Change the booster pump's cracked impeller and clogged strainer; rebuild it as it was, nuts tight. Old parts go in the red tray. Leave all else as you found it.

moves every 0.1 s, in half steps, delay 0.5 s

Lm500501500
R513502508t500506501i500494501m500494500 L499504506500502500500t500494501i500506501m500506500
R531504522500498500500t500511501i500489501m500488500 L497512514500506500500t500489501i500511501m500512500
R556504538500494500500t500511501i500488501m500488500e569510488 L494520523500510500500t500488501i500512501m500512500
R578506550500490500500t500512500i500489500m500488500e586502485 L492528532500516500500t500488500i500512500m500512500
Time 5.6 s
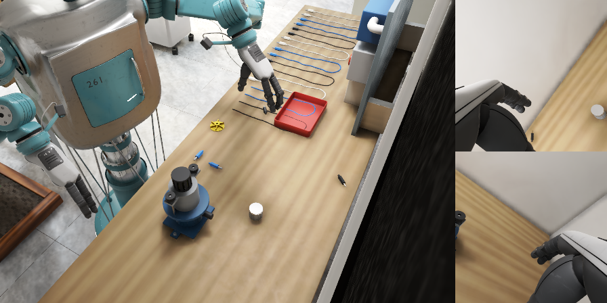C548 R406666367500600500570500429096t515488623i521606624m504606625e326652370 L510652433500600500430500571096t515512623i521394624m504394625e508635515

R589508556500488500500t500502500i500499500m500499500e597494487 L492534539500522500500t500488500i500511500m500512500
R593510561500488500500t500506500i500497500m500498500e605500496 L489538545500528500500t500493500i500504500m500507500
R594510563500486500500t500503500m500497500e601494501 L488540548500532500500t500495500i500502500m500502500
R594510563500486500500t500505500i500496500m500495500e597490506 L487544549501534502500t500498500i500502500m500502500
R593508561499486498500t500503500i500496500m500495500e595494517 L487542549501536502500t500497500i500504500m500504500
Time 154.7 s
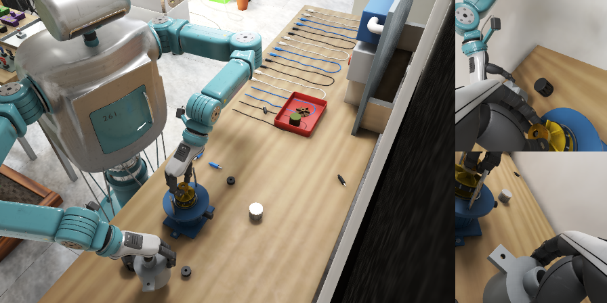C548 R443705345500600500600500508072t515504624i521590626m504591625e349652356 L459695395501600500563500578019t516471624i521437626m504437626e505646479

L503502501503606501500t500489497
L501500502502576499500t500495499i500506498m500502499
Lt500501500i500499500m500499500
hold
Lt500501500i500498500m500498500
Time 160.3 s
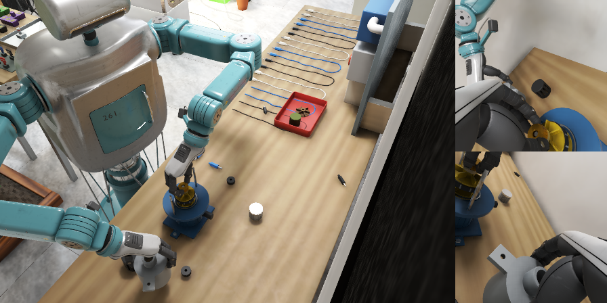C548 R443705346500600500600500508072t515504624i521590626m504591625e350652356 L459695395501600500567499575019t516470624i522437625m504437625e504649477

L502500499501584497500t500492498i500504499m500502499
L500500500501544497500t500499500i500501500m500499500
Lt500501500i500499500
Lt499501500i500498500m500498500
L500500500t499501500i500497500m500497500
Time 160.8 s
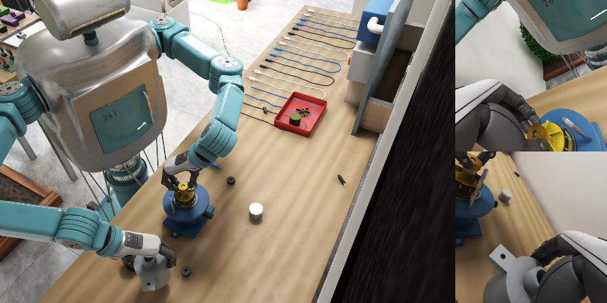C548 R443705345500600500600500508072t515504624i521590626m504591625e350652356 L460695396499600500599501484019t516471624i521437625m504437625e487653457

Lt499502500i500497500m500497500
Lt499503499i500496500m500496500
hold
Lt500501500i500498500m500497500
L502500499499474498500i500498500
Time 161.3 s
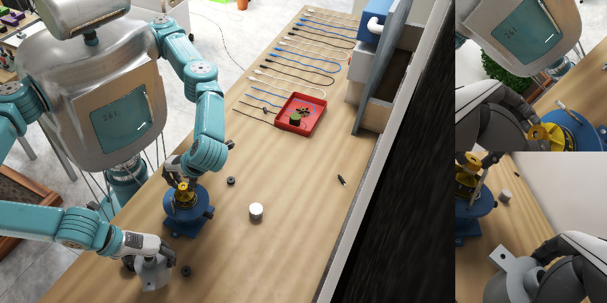C548 R443705346500600500600500508072t515504624i521590626m504591625e350652356 L460695396499600501586501449022t516473624i521436625m503436625e473650448

L500500500497436499500e591506555
L501500502498408501500m501500500
L499500503498390501500e609504594
L498498501498382501500
L498498501498384504500e575480592
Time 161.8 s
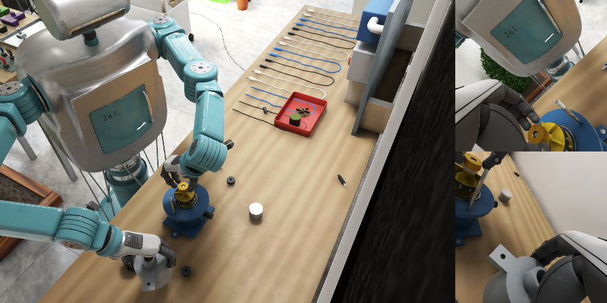C548 R443705345500600500600500508072t515504624i521590626m504591625e350652356 L460695396500600501586500449030t515476624i521431625m503431625e473650448

L500498500498390504500e551454574
L499498498498400504500
L497498499497412502500
L497498499498418501500e495432515
L498498501501420502500
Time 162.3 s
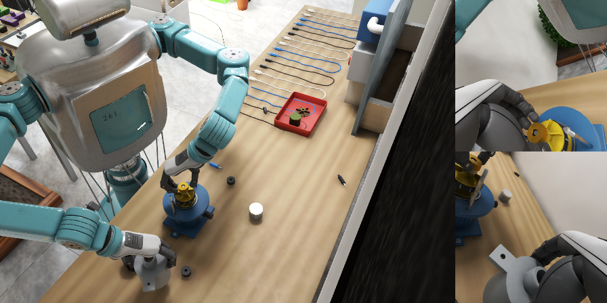C548 R443705345500600500600500508072t515504624i521590626m504591625e350652356 L460696395502600500596498526031t515476624i521430625m504430625e497651467

L497500499499420503500e490480492
L499500498498420501500e499532484
L501500497498408501500e488544463
L501500494500392500500
L499498496500380500500
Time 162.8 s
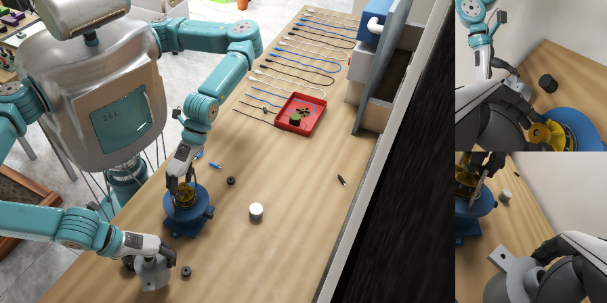C548 R443705346500600500600500508072t515504624i521590626m504591625e350652356 L460695395501600500542500591031t515476624i521430625m504430625e504636480

L501498497500376500500
L503500498499376498500e422502422
L502500499499376498500
L500500500500376500500t500496500i500504500m500504500e416516433
L500502500503376501500
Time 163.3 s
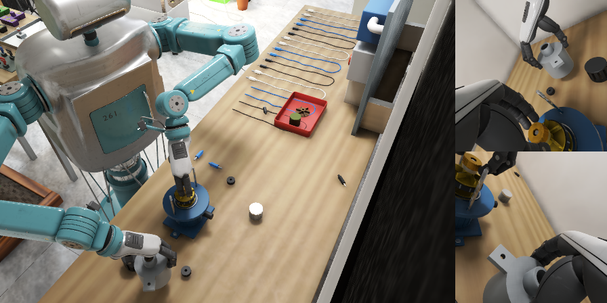C548 R443705346500600500600500508072t515504624i521590626m504591625e350652356 L460695395500600500464500593031t515476624i521430625m504430625e500638472

L501502502503376501500t500496500i500504500m500504500e411500451
L502502503502378499500t500501500i500504500m500504500e405478461
L501496502499438498500i500504500m500504500
L499498498497534499500i500504500m500504500e521488510
L500500500500602500500t500499500i500501500m499500500e570494531
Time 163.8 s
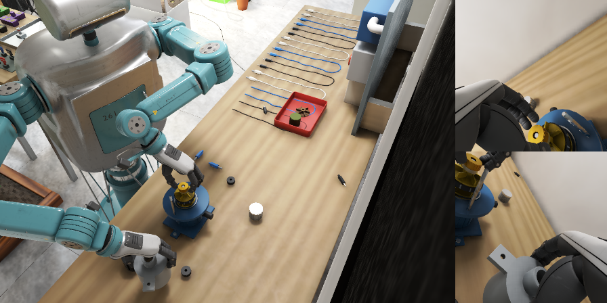C548 R443705345500600500600500508072t515504624i521590626m504591625e350652356 L460695394500600499400500509029t515475624i521431625m504431625e480640453

L499498498500622500500t500493499i499503499m500501499
L496500498500624500500t501487497i499506497m500502498e586498551
L497500499500622500500t501486496i499508497m500504498
L499500503500622500500t500488497
L499498503500622500500t500488497i500508498m501505499
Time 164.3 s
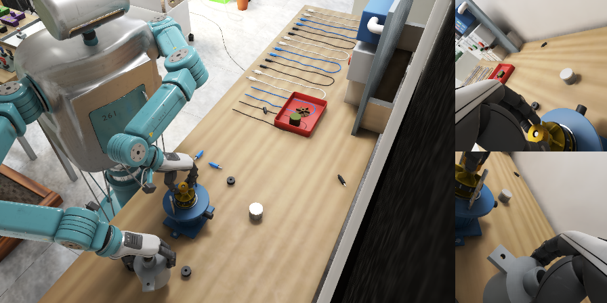C548 R443705345500600500600500508072t515504624i521590626m504591625e350652356 L460695395500600500413500450023t515475624i521436626m504437625e467638447

L499500503501624502500t499488497m501504499e579508584
L501500504501624502500
L501500504500614500500
L502500503500600500500e533518547
L502500503501590502500
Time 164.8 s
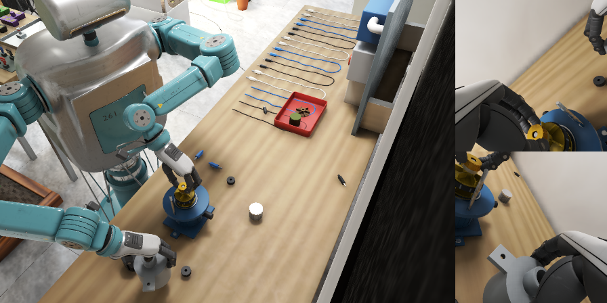C548 R443705346500600500600500508072t515504624i521590626m504591625e350652356 L459695394501600500417501555019t516471624i521437624m504437624e489637461

L504500502501588502500
L504500502501586502500
L504500502501588502500e492534481
L503500501503594501500
L503500501503600501500
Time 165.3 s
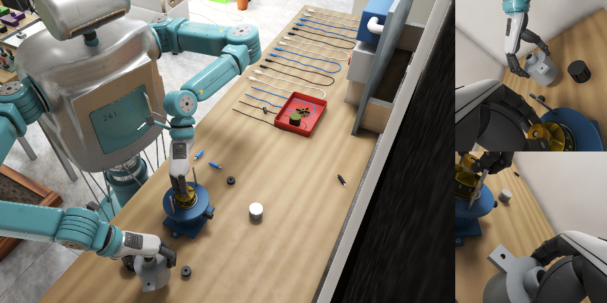C548 R443705345500600500600500508072t515504624i521590626m504591625e350652356 L459695395501600500506500600019t516471624i521437625m504436625e504641478

L504500499503606501500t498490497i499510497m500506498
L504500499503616501500e423508412
L504500499503616501500
L504502499503610501500e388476406
L503500501502592499500t498493498i500506498m500504498
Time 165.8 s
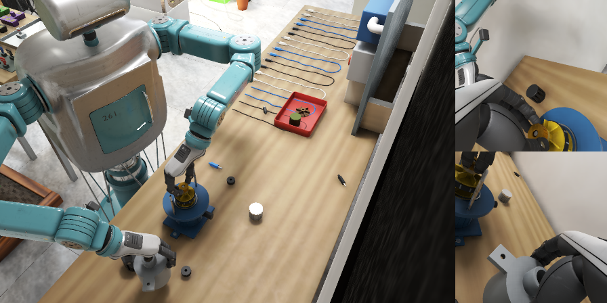C548 R443705345500600500600500508072t515504624i521590626m504591625e350652356 L459695395501600499576500565019t516470624i521437625m504436625e503649476

L502498499502552499500t500498500i500501500m500501500
Lt501501500i500499500m500499500
Lt500501500i500499500m500499500
Lt500502500i500498500m500498500
Lt500503500i500498500m500498500
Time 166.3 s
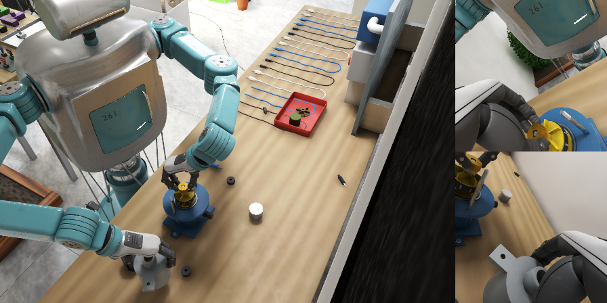C548 R443705346500600500600500508072t515504624i521590626m504591625e350652356 L460696396500600499596500471019t516470624i521437625m504436625e483651455

Lt500503500i500497500m500496500
Lm500497500
L498500501500482500500t500502500i500498500
L498500501500442500500
L499500503500406500500t499502500i500499500e608504578
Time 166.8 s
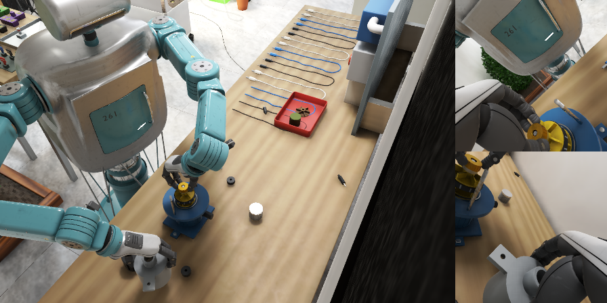C548 R443705346500600500600500508072t515504624i521590626m504591625e350652356 L460695395500600499587500450023t516472624i521434625m504434625e474650449

L499498503500386500500
L497498502499380503500e595486598
L496500501499386503500
L496498501499394503500e546448570
L494496499498404501500
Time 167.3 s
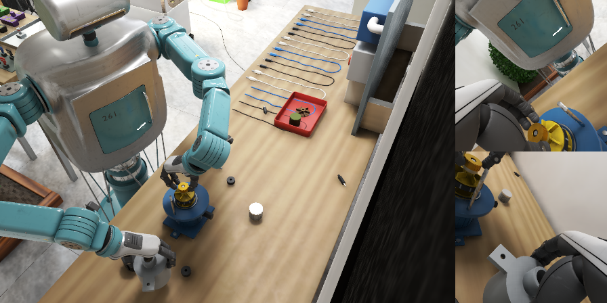C548 R443705345500600500600500508072t515504624i521590626m504591625e350652356 L460696395501600500594499466030t516475624i521431625m504430625e481650453

L497498499497416502500
L499500498498424501500e492426517
L499500498499426503500
L497498499501426502500e480446494
Re500498500 L497500499500424500500e487486487
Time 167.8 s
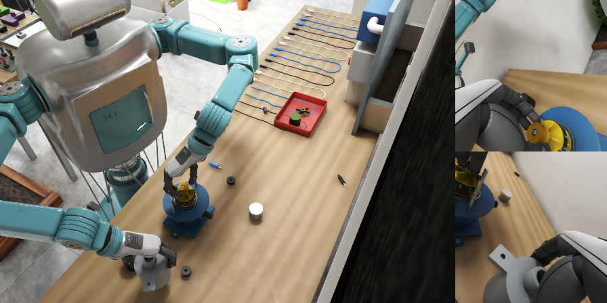C548 R443705345500600500600500508072t515504624i521590626m504591625e350652356 L460696396501600501579498561031t515477624i521430625m504430625e502644475

L501500497500420500500e489514476
L501500497498406501500
L501498497498390501500
L498500497499380498500
L501500494499378498500e419492419
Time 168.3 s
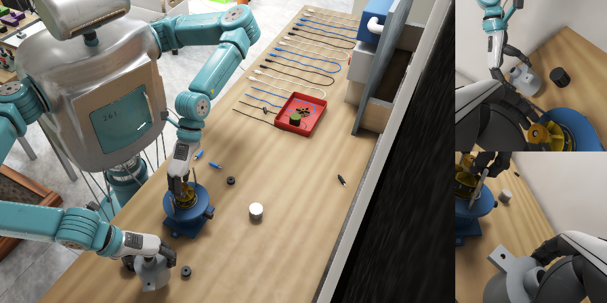C548 R443705345500600500600500508072t515504624i521590626m504591625e350652356 L459695395500600501521499598031t515477624i521430625m504430625e500627479

L502500496500376500500e422522422
L502498499500376500500t500498500i500503500m501503500e439570428
L501502502503376501500t500496500i500505500m501505500
L502504503503376501500i500505500m500505500
L499502503502378499500t500497500i500505500m500505500e416516455
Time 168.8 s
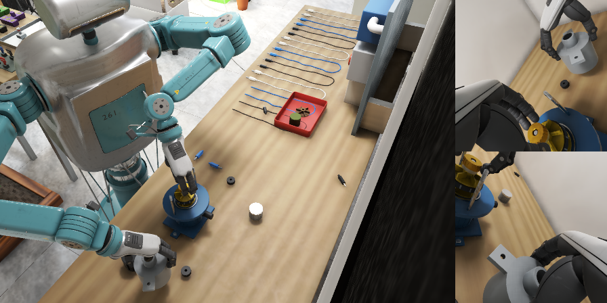C548 R443705346500600500600500508072t515504624i521590626m504591625e350651356 L459695395500600500437500578031t515477624i521430625m504430625e491628467

L499500503502394499500t500502500i500505500m500505500e419494467
L500498500499476498500t500501500i500501499m500500499e478490493
L497500499500566500500t500494499i499504499m500501499e544494519
L497500499498614501500t501488497i499508497m500503498e580490538
L497498499498624501500t501485496i499510497m500505498e586492547
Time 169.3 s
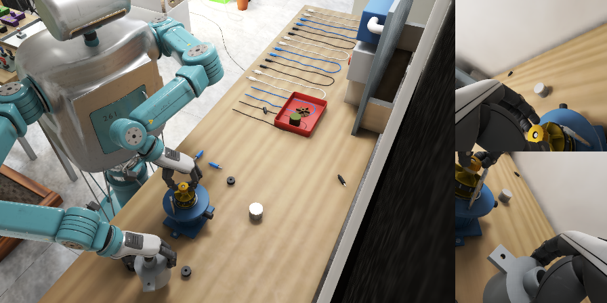C548 R443705345500600500600500508072t515504624i521590626m504591625e350652356 L460695394499600500402499478024t515474624i521434625m504435625e473639450

L497498499500624500500t501487497i500510497e590498558
L497498499500624500500i500511497m500505499
L497498502501624502500
L497498502501622502500e578498578
L497500502501622502500t501487496m501505498
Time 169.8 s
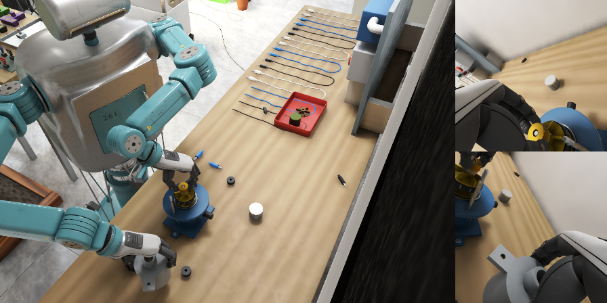C548 R443705346500600500600500508072t515504624i521590626m504591625e350652356 L460696395500600500402500479020t516472624i521436625m504436625e473638450

L498500504500622500500
L498500504498610501500e544520560
L498500504499596503500
L498500504501588502500
L499500503501588502500
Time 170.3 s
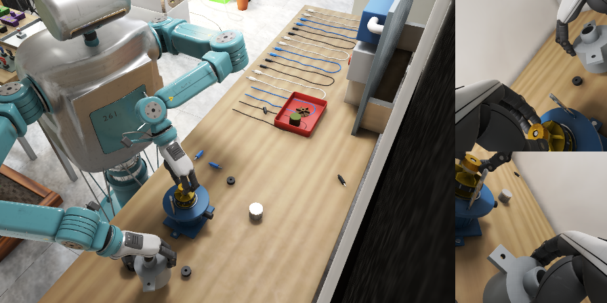C548 R443705345500600500600500508072t515504624i521590626m504591625e350652356 L459696395500600501438500579019t515471624i522437625m504437625e495637467

L499500503501588502500
L499500503503592501500e486536471
L499500503503600501500
L501500504503608501500
L502500503500616500500
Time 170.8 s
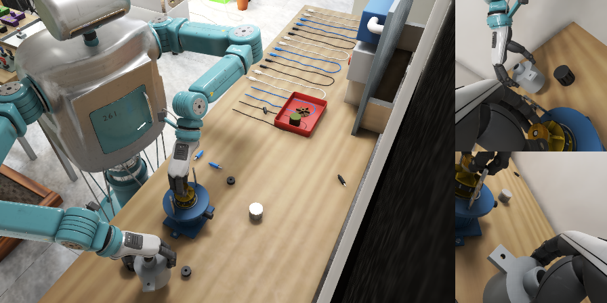C548 R443705345500600500600500508072t515504624i521590626m504591625e350652356 L459696395501600500528500596019t515471624i522437626m504437625e505642480

L502500503500618500500e414498405
L502500503500614500500e398476406
L501500502501608497500
L501498502501576497500
L502498503501534497500
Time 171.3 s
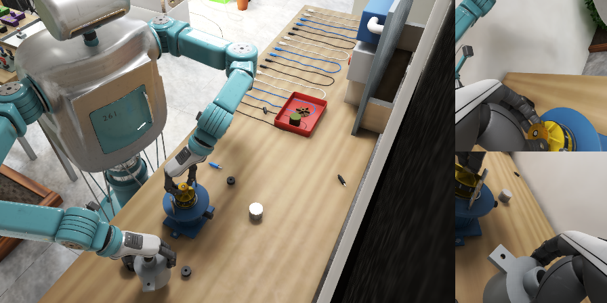C548 R443705345500600500600500508072t515504624i521590626m504591625e350652356 L460696395500600500591500541019t515471624i522437626m504437625e500653471

hold
hold
hold
Lt499491498i499505498m500503499
L500500500500498500500t500498500i500501500m500501500
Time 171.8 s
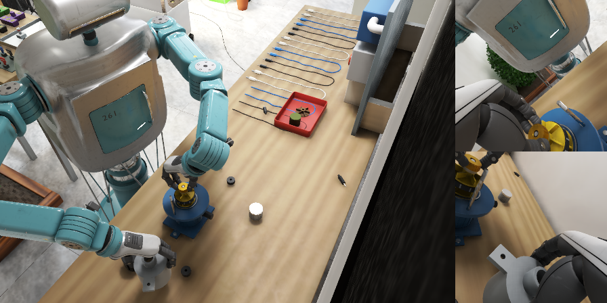C548 R443705345500600500600500508072t515504624i521590626m504591625e350652356 L460696395499600500587501452019t517472624i521437625m504438625e475650449

Lt500501500i500499500m500499500
R502494503 L500496500500500500500t500501500i500499500m500499500
R507476517500506500500 L500472500t500502500i500498500m500498500
R512450537500512500500 L504446502500498500500t500502500i500498500m500497500
R519422559500520500500 L519440518500478500500t500503500i500495500m500495500e554466532
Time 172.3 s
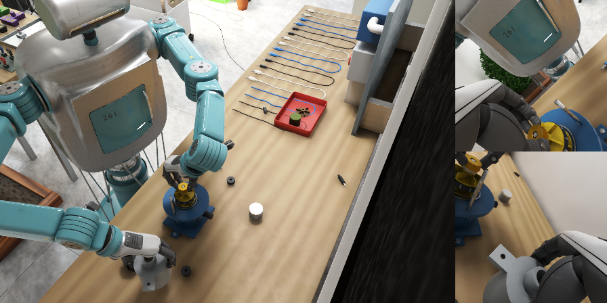C548 R443705345500600500600500508072t515504624i521590626m504591625e350652356 L460696396500600500586500449019t517472624i521438625m504437625e474650449

R524406573500526500500 L539454534500452500500t499501500
R528404575500532500500 L561480553500428500500i500496500
R527408573500534500500e530436509 L568500563500412500500t499500500
R528416582500534500500i501488500m499492500 L567526566501400502500
R530426597501536502500 L563546559499392503500e592516659
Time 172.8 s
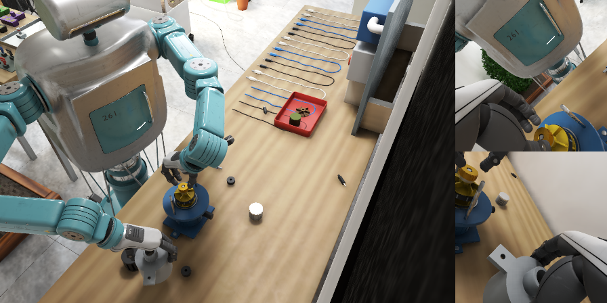C548 R444700349500600500600500504072t515504624i521590626m504591625e350649356 L460690396500600500586500449024t517474624i522435625m504435625e473647449

R536448610503534501500 L556564552498390501500
R539472615502532499500 L550570546500390500500
R532500596500526500500 L543574541500396500500
R521518565500516500500 L540572536498402501500e512498592
R511530538502510499500 L537572535498408501500
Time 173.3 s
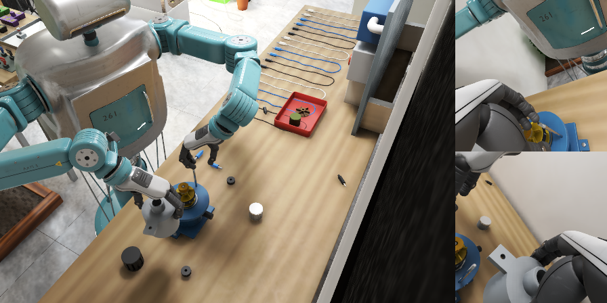C548 R451677368500600499597500477071t515504624i522590626m503591625e356634358 L474686408501600500599499512030t516476624i522430625m504431625e504646477

R504534517 L538576537498412501500
R502530506 L537570535498424501500
L531552525498446501500
L519530514500470500500
R499500498 L509512506
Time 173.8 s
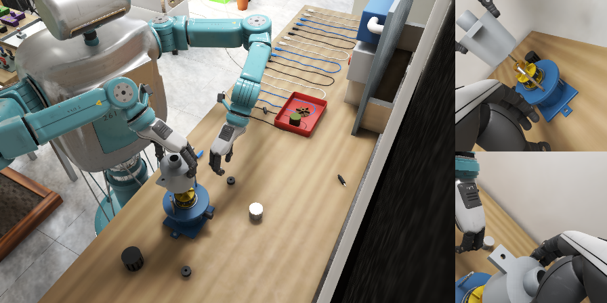C548 R459672394499600500589500454071t515504624i522590626m503591626e376624364 L487704420501600501547499588030t516476624i522430625m504431625e514648510

hold
hold
R500498500i499489500m501493499 L500500500
hold
R500504500498502501500 L490510495
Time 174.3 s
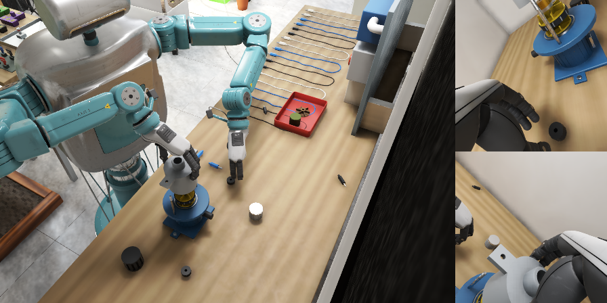C548 R460677396500600500588500452071t515504624i522590626m503591626e378626364 L495719428500600500493500600030t516476624i522430625m504431625e514653519

R502510499498504501500e505494504 L476520489
R502526499 L473530489
R500538500 L480536492t499499500i500502500m500502500
R498546501 L490532495499498498500t499496500i500505500m500505500
R500546500 L496524498m500505500
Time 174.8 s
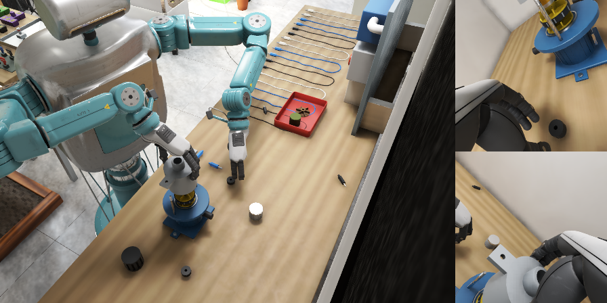C548 R460677396500600500588500452071t515504624i522590626m504591625e378626364 L495720428500600500492500600030t516476624i522430625m504431625e514654520

R500532500 L498514501t500496500i500505500m500505500
L500506500t500496500i500505500m500505500
Lt500501500i500505500m500505500
Lt500496499i499503499m500501499
Lt501488497i499506498m500502498
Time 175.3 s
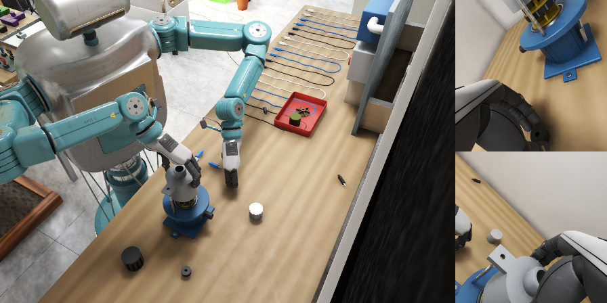C548 R460686396500600500587500450071t515504624i522590626m504591625e380629364 L491728426501600500491500600025t515474624i522433625m504434625e514658515

Lt502480494i499509496m501504497
Li499510496
Li499511496m500506498
R500500500t502519499i499489500m500492500 Lm500507498
L500492500
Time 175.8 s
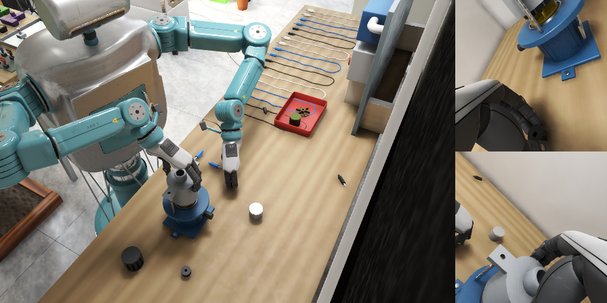C548 R460689396500600500587500450071t515504624i522590626m504591625e380631363 L491729426501600500491500600020t515473624i521438625m504438625e514660515

R500504500 L498474501500502500500e502478503
R500508500 L491448501500508500500
R498512501 L475418502500518500500
R500516500 L463406502500524500500
R500520500 L460414505501522502500
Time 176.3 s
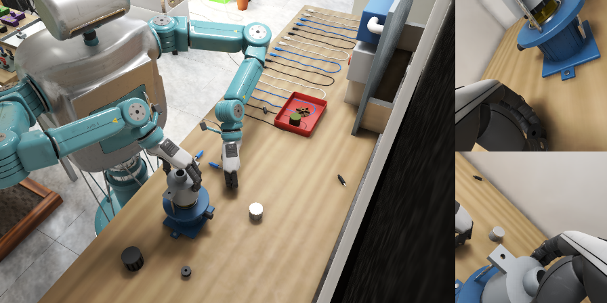C548 R460689396500600500587500450071t516504624i522590626m504591625e380631363 L491729426501600500491500600017t515470624i521437625m504438625e514660515

R500526500 L467438505501516502500
R500526500501502497500 L482468502
R500520500
R500510500500500500500
hold
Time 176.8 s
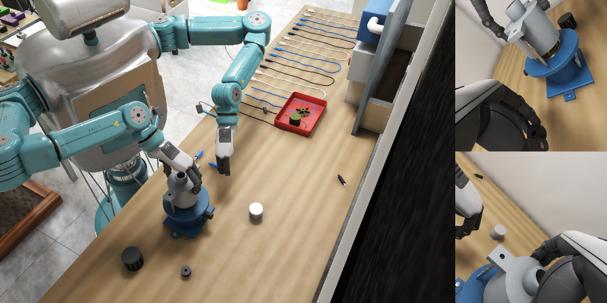C548 R460692396499600500587500451071t516504624i522590626m504591626e381633363 L485711426501600500504500600017t515470624i521437625m504438625e515651516

hold
L502500499
R500506500t500517500i499491501m500494500 Lt500484496i500511497
Rt500507500i500496500m500497500
Rt500499500i500501500m500501500e500496500 Lt500485496i500510497m501506498
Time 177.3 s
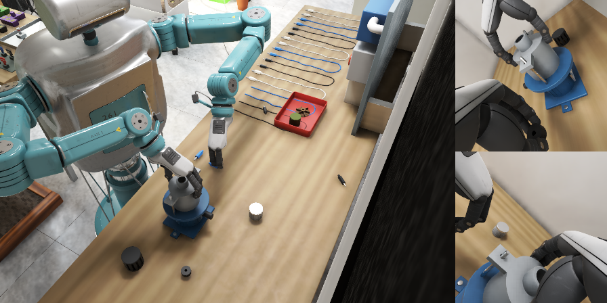C548 R460696396500600500587500450071t515504624i522590626m504591626e381636363 L482705427500600500509500600017t515470624i521437625m504438625e514647516

Ri500501500m500501500 Le500492500
Rt500499500i500502500m500502500 L500500500t502486496i499509497
R498488501t500498500i500502500m500502500 Lm500506498
R498472501t500496500i500504500m500504500
R500452500t500490500i500509500m500509500
R500438500t500492500m500507500 Lm500505498
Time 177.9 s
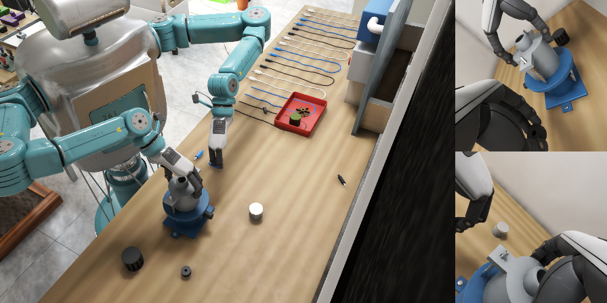C548 R460697396500600500587500450074t515502624i522591625m504591626e381635363 L482705427500600500509500600017t514471624i522438625m504438625e514647516

R500436500t500496500 Li499508498
R501440497t500503501i499498500m501499500
R501456490500498500500t500509501i499492500m501493500e489476505
R500472481500494500500t500512500i500489500m500489500 L499498498
R500494464500488500500t500510500i500490500m500489500 L492484488500488500500
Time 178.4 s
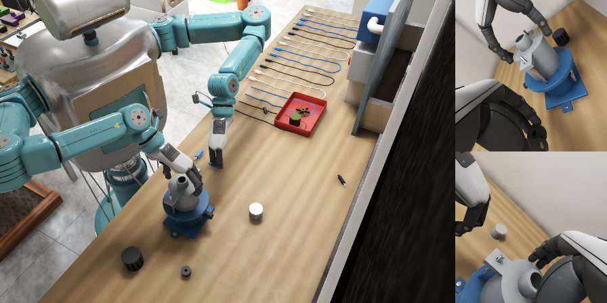C548 R460692396500600500587500450086t515496624i522598626m503597626e381633363 L482705427500600500509500600018t515471624i521438625m504438625e514646516

R501510447500484500500t500508499i500490499m500489499 L483464478500470500500
R501528435500480500500t500510500i500490500m500488500 L471444464500444500500
R500536431500476500500t500510500i500489500m500488500 L462430453500422500500
R500546431500472500500t500510500i500488500m500488500 L457426445500408500500e462438369
R499552433500468500500t500509500i500490500m500495500 L454430441500404500500e441428359
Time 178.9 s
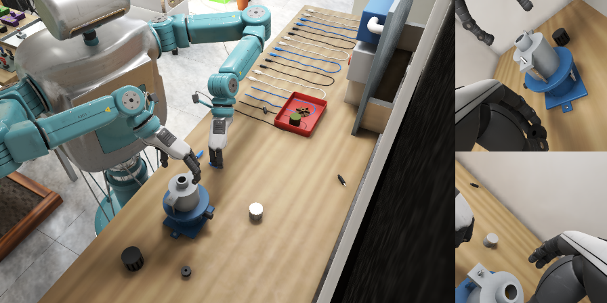C548 R460679394500600500588500452078t515500625i521593626m504594626e377626364 L482705427500600500509500600018t515471624i521437626m504438625e514646516

R499556436500468500500t500509500m500495500 L457444445499418498500
R499558441499468498500t500501500m500498500 L461460451499436498500
R502562444499466498500t500500499m500499500e488538493 L474486467500458500500
R501564447500466500500t500501500i500499500m500499500 L486506483500478500500
R501564447500468500500t500508499i500495499m500498499 L496512493499492498500
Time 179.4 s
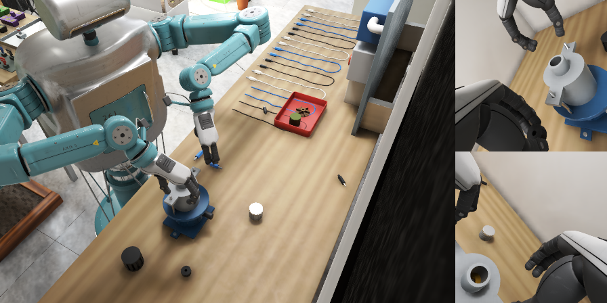C548 R460685378500600500595500470046t515515625i521576626m504575625e368635359 L474691417500600500457500590018t515471624i521437626m504438625e510636496

R501562447499470498500t500503500i500499500m500498500
R500560450497472499500i500501500m500499500 L500502500
R500556452498476501500
R501546461500482500500
R502534470499488498500
